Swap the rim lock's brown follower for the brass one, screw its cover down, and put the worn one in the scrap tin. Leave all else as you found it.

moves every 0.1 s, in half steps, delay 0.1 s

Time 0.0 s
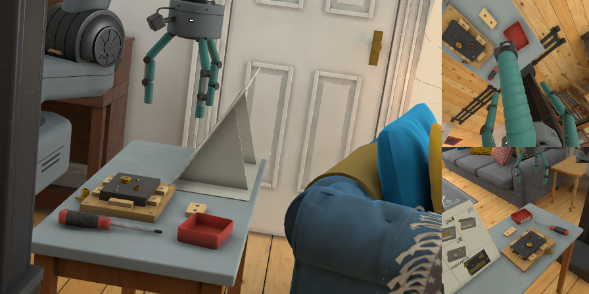C513 R490563586501600500599499488128e461461543

hold
R500506500
R500518500e500518500
R500534500e499536498
R500546500e500544500
R500552500e502544503
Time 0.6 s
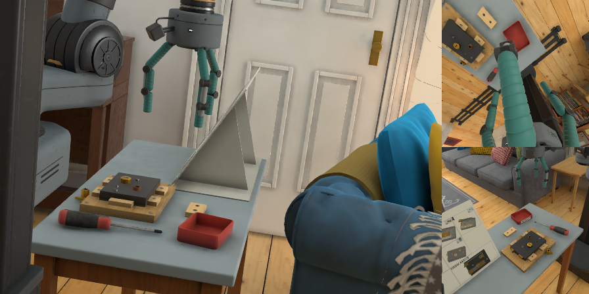C513 R490569586501600500599499488128e461465543

R500548500e501542502
R500542500e500542500
R500538500e499540498
R500534500e498540497
R500520500e497530495
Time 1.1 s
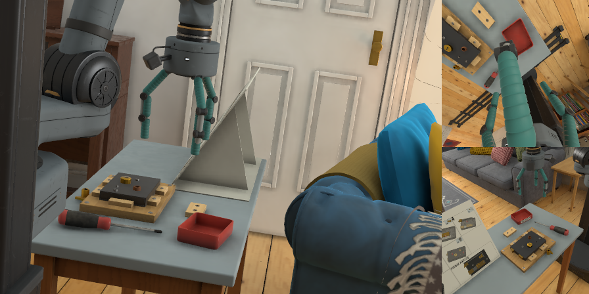C513 R490581586501600500599500488128e461476544

hold
R500498500
hold
hold
R496504501499498498460
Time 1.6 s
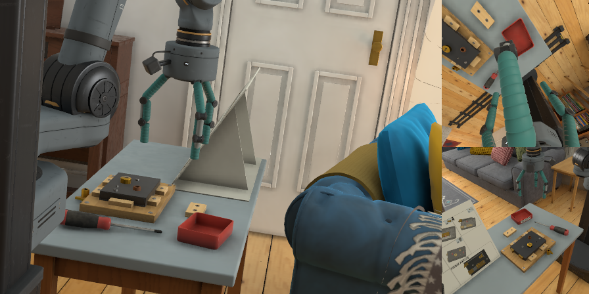C513 R490582586501600500599499488128e460480543

R476514500500486490460
R450524501499470478460
R424534500494456467460
R412540501492450461460
R433530503495462472460
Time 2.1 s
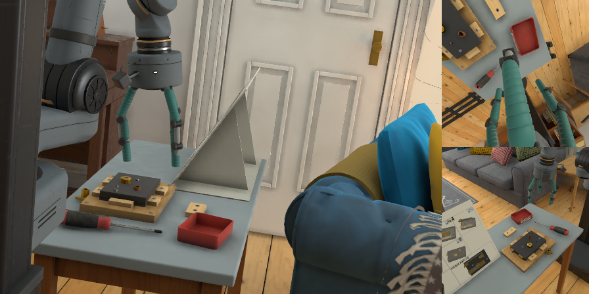C513 R478589586519598501597481513101e450479543

R461516500494478485460
R479510498494486492460
R480510499494488492500
R478510501496488491500
R478510501496488491500
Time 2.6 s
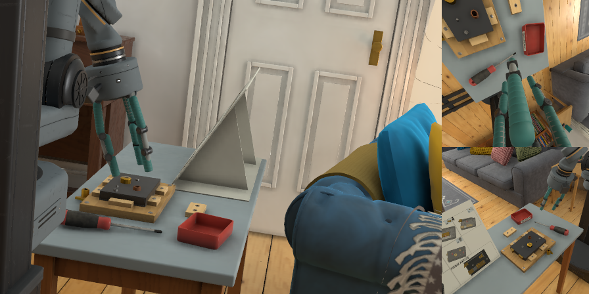C513 R468593587533594501589468533056e438479547

R477510499496488491500
R478510501496488491500e497504517
R476512500495486489500e509508520
R451524500487472478500e469520554
R421538502479458466500e404540585
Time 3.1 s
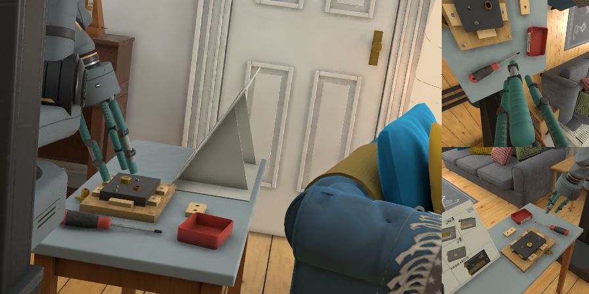C513 R461596586543590502580461546048e435480551

R401542506471452459500e357562589
R403540505470454460500e342576568
R418536499470462468500e356578545
R434530500474472474500
R452522502480480482500
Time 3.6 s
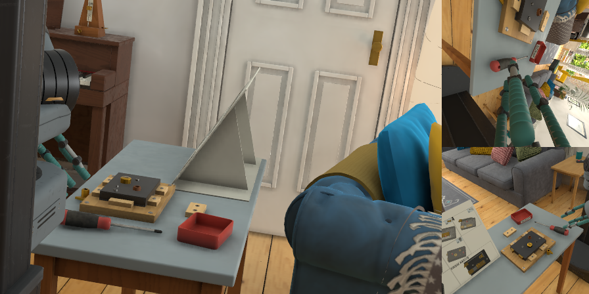C513 R436607587571570503538457582048e400497571

R468514500486486488500
R484506499494494495500
hold
hold
hold
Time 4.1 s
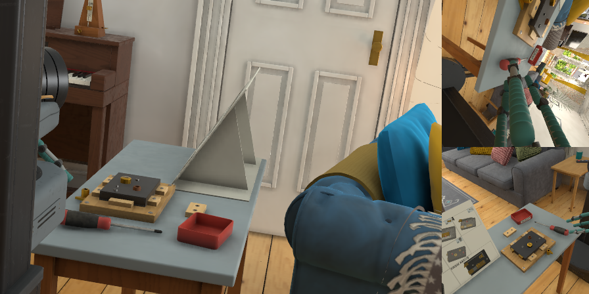C513 R430610587577564504528461588048e386505574

hold
hold
hold
R513522501500498500500
R527544500500496500500
R534548500
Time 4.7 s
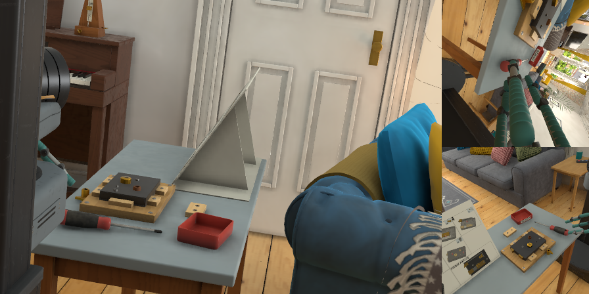C513 R432613587577564505527461588048e386507575

R534540500498498501500
R528530502
R523522501501500502460
R511512502501500502460
R504504499500500500460
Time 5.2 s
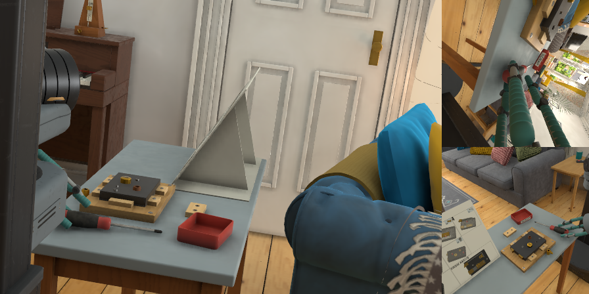C513 R440622587576564505526462588047e388515580

R500500500500500500460
R500500500500500500461
hold
hold
hold
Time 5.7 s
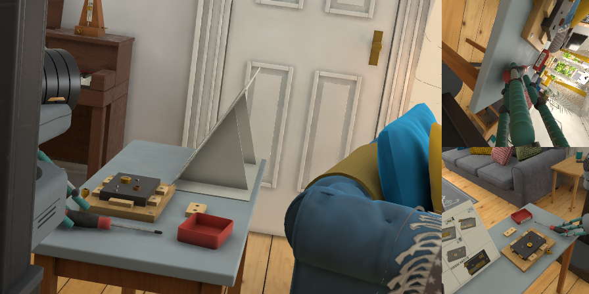C513 R440622587576564505526462589037e388516580

hold
hold
R506470501498500518500
R513440501498500538500
R528424498495502552500e675360428
R538420498495502555500e697380400
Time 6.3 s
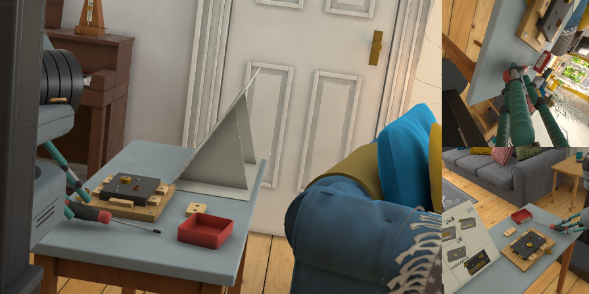C513 R441616588566575505531467589037e400502576

R542424500495502555500e684410387
R546434502495502552500e655446393
R548440505496500549500e630472406
R549434507496500547500
R545418505497500541500
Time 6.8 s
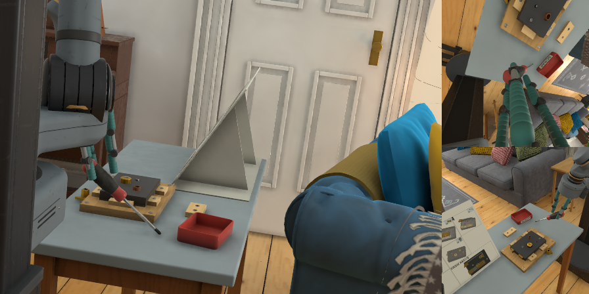C513 R453596588522598501542489590037e446481547

R527412508499500530500
R506420513
R487440524500502503500
R470466541499506498500
R456486563499508498500
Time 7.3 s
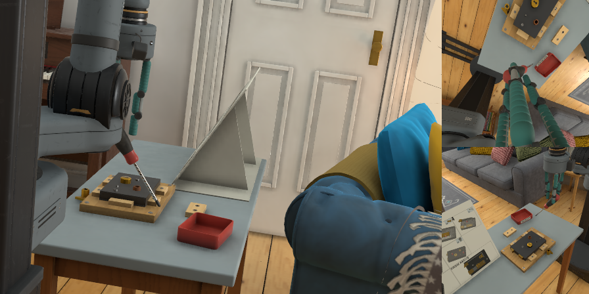C513 R458575591500600500544500590037e456479536

R441500583500508500500
R432506594500510500500
R427508601502510499500
R426508604503510500500
R428508602503512500500
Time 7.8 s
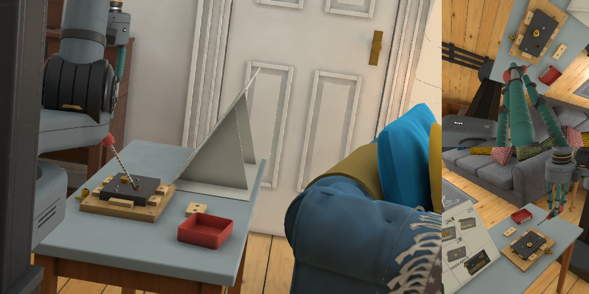C513 R442574613500600498552501586037e447484557

R433508596504512499500
R441506583504508499500
R455504564503506500500
R471504545503506500500
R482502527
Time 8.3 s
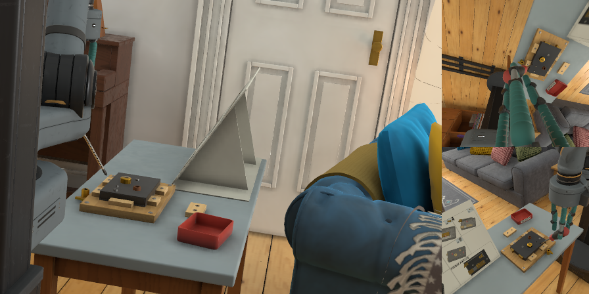C513 R425576636500600499559501581037e434495579

hold
R500498503
hold
hold
hold
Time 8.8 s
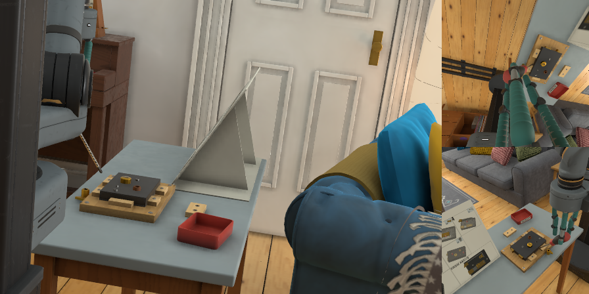C513 R423576640500600500560500580037e433497582

hold
hold
R511524502
R522546504
R522548504
R516534501
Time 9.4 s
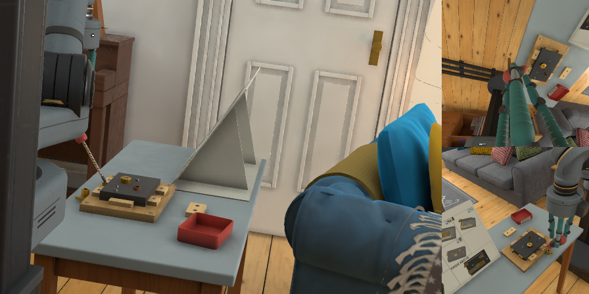C513 R426583640500600500560500580037e434498583

R518508497
R525488494
R540480494
R549476493
R552478490
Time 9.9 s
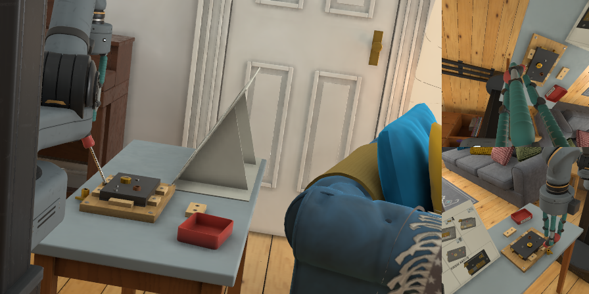C513 R433582639499600501560500580037e438498582

R554482489
R554486489
R551490489
R549496490
R542500490
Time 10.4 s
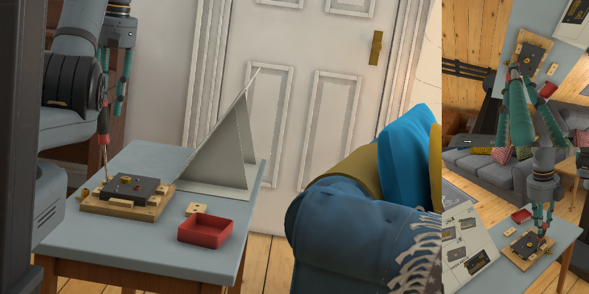C513 R446578637499600501560500580037e445495578

R531504492
R525506494
R519508496
R517510496
hold
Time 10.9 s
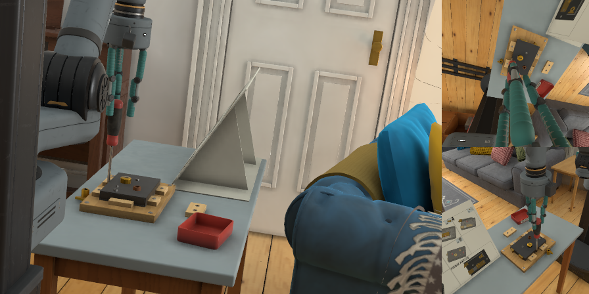C513 R453577636499600501560500580037e450495577

R506510498
hold
hold
R503506498
R503502498
R503500498
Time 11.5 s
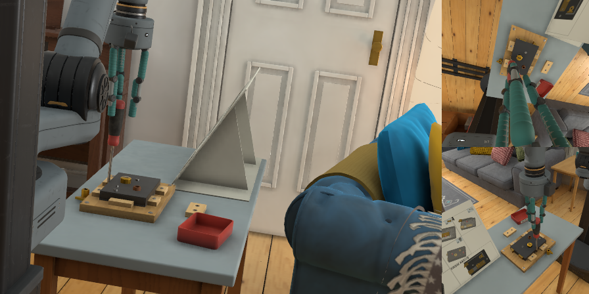C513 R453577636499600501560500580037e450495577

R500500497498500497510
R500500500499500498504
R497500500
R496500501
R491500501
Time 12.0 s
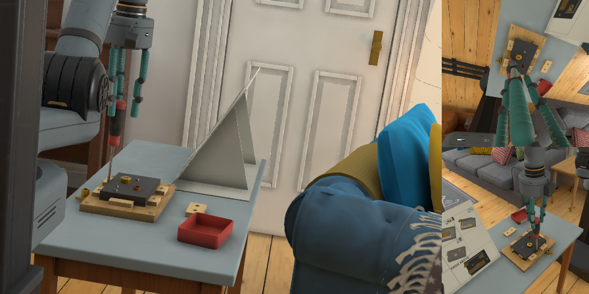C513 R454577636500600500560500580041e450495577

R493502500
R497504500500500500491
R500510500
R498516501
R496522501
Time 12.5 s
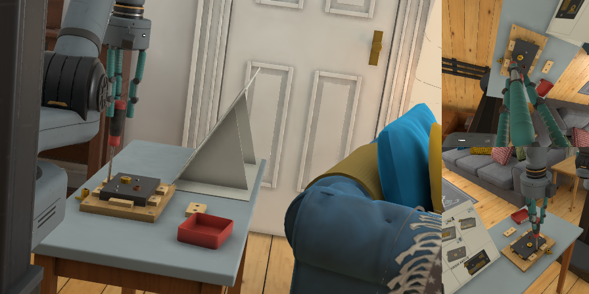C513 R452578636500600500560500580034e449495577

R496524501
R496518501
R496514501
hold
hold
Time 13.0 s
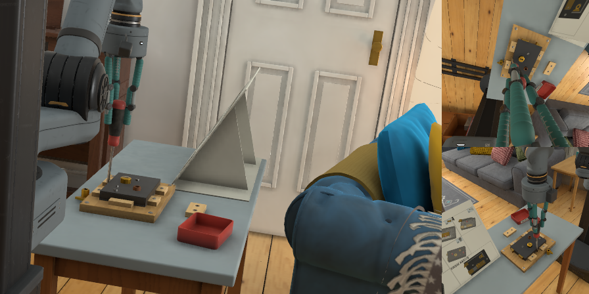C513 R451582636500600500560500580033e449496578

hold
hold
R499508498
R500516497
R499524498
R497528500
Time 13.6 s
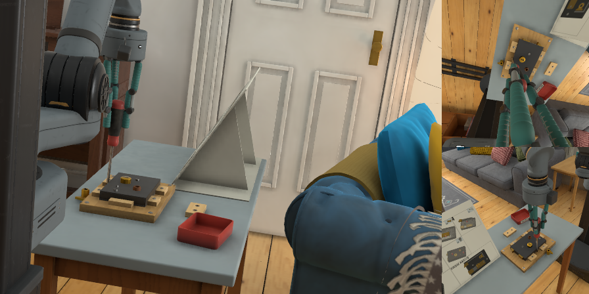C513 R451584636500600500560500580032e449496578

R496526501
R497524500
R497520500
R497514502
R498508501
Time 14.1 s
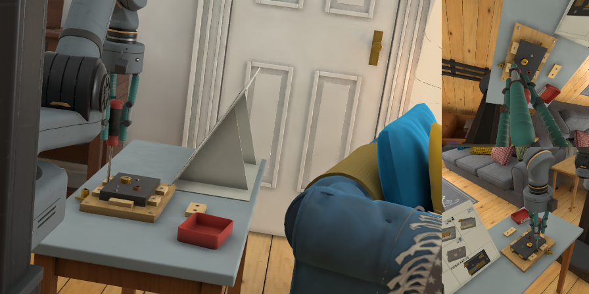C513 R450591636500600500560500580032e449498580

R498504501500500500468
hold
R500500500
hold
hold
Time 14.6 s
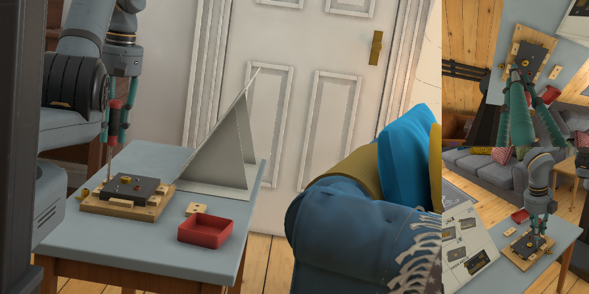C513 R450592636500600500560500580030e448498580

hold
hold
hold
R497472500
R496448501
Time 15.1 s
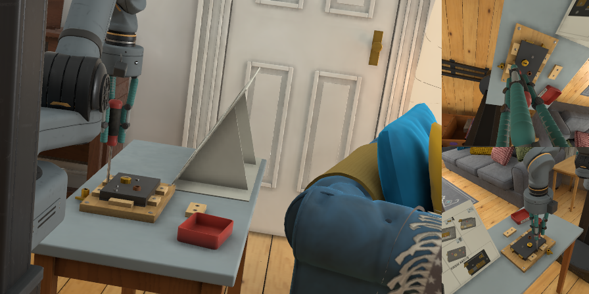C513 R450592636500600500560500580029e448498580

R496444501500506500500
R498456501499512498500
R502474503499528498500
R507492503500548500500
R511500502500572500500
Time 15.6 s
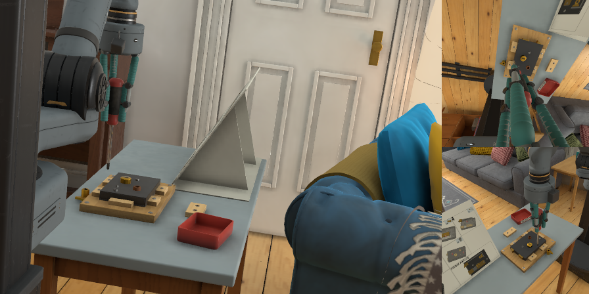C513 R449580636500600500569500572029e447496578

R513500505500592500500e508506504
R516502506500602500500
R517502503500604500500
R515502504500606500500
R516500506499606498500
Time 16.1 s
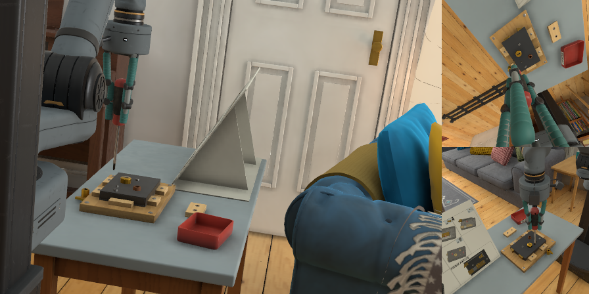C513 R453581637500600500600500496029e449496579

R516502506500606497500
R516502506500608497500
R515500504502606499500
R516500506502606499500
R516502506500606500500
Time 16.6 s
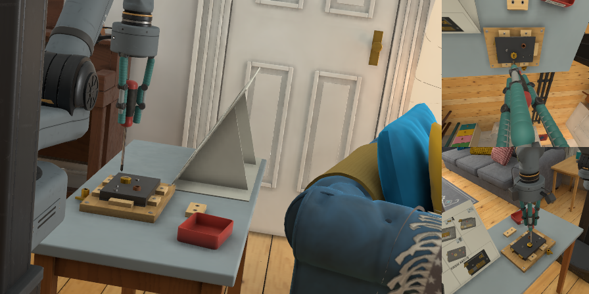C513 R457581639500600500549500413028e449497581

R515502504499606498500
R515502504499606498500
R516500506499606498500
R515500504500596500500
R512502504502584499500
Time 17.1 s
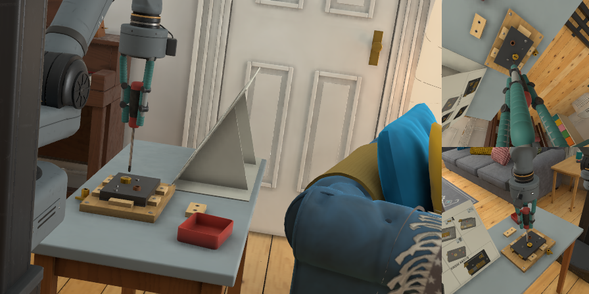C513 R462582640500600500451500413028e449499584

R508502501500564497500
R504502502499548498500
R504504502500542500500
R503508500500540500500
R500508500500536500500
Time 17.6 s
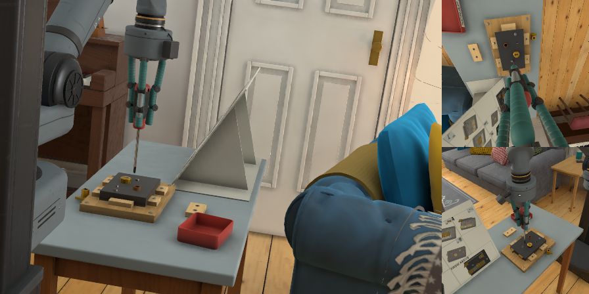C513 R464583641500600500411500455028e449500585

R500508500500528500500
R500504500500516500500
hold
hold
R500500500
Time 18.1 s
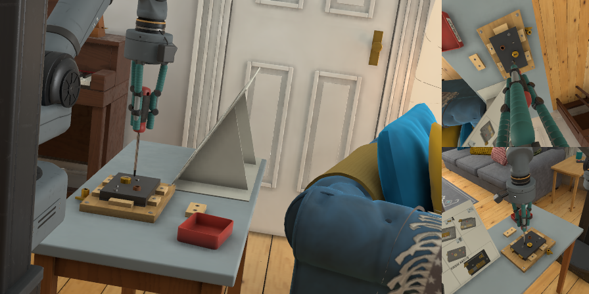C513 R464584641500600500403500475028e448500585

hold
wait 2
R503502505500538500500
R506504508500576500500e506510508
R507508510500588500500
R507508510500582500500
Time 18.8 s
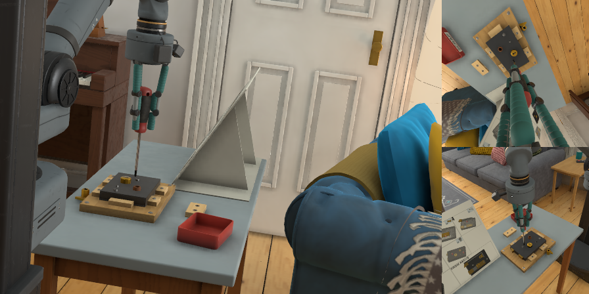C513 R465585642500600500400500503028e449501586

R503508505500550500500
R501510502
R500510500500502500500
R500510500499492498500
R501512502499450498500
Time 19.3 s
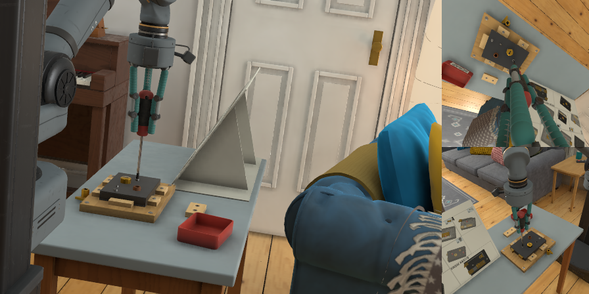C513 R466587643500600500409500541028e449503587

R503512500500406500500
R504512502501386502500
R504510502500382500500
R502510503500382500500
R502510503500382500500
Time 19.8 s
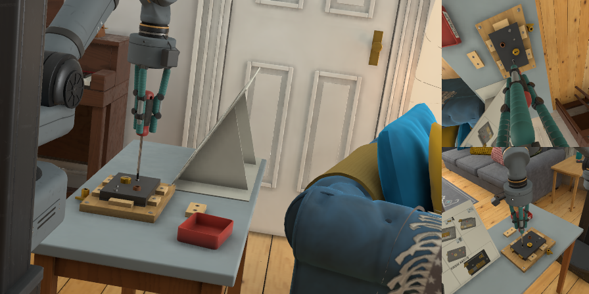C513 R466587643500600500407500463028e451503587

R502510503500380500500
R501508502500380500500
R501508502501382502500
R501508502501382502500
R501508502500382500500
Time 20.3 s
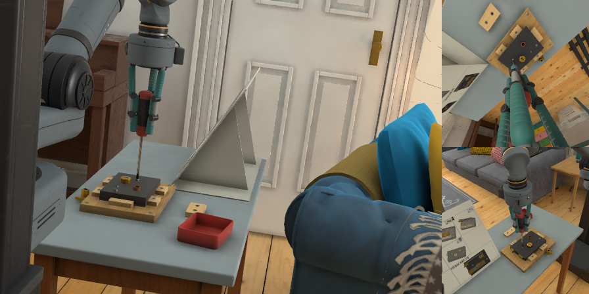C513 R466587643500600500491500400028e453504587

R500508503500382500500
R501508502500382500500
R501508502501382502500
R501508502501380502500
R498508501500380500500
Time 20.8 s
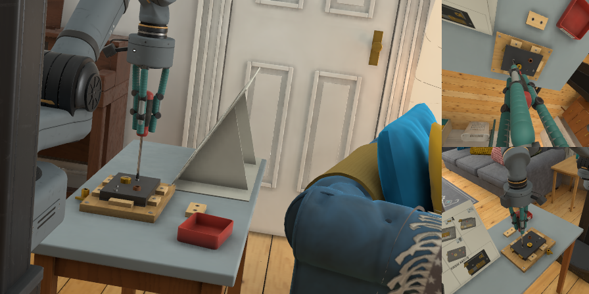C513 R466587644500600500585500447028e454504586

R498508501500380500500
R500508500500382500500
R500508500501382502500
R500508500500382500500
R500508500500380500500
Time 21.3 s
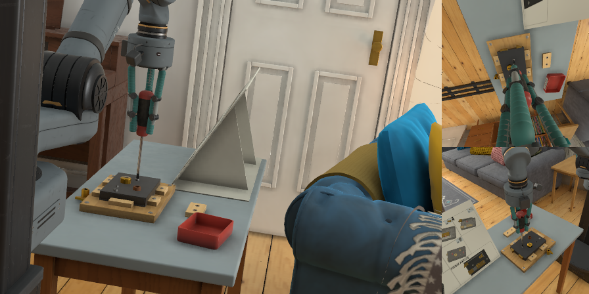C513 R466587643500600501585500552028e456505586

R500508500500380500500
R502508499500382500500
R502508499500390500500
R500500500498430501500
R501492502497484500500
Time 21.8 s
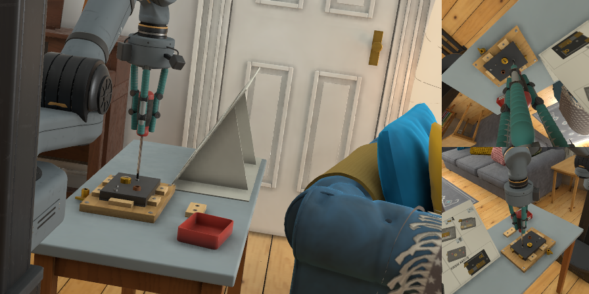C513 R466587643500600501493499600028e457505585

R500490500499546498500
R499492498500592497500
R500498500502612499500e502498499
R500502503500618500500
R501500502500618500500
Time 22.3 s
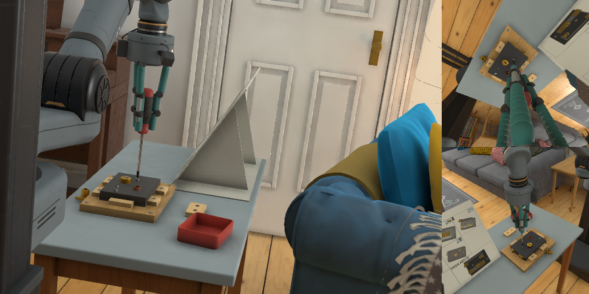C513 R465586643501600500540500592028e456505585

R501498502500616500500
R501500502500616500500
R501500502500618500500
R500500500500620500500
R500500500499618498500
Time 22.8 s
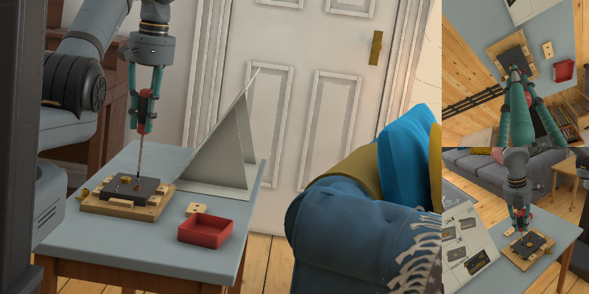C513 R466586644500600500600500504028e455505586

R500500500499618498500
R501500502500616497500
R502498499502616499500
R500498497500618500500
R502498499500618500500e501500502
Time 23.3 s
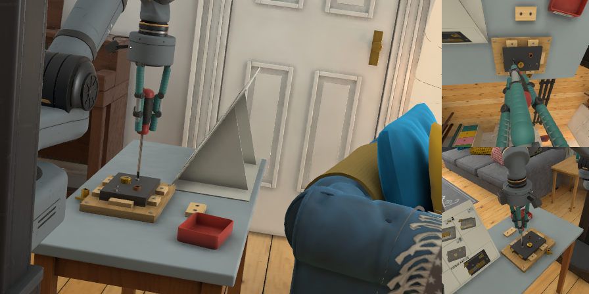C513 R466586644500600500547500412028e453503586

R500500500499618498500
R502500499499618498500
R499500498500618500500
R499500498499616498500
R499498498499618498500
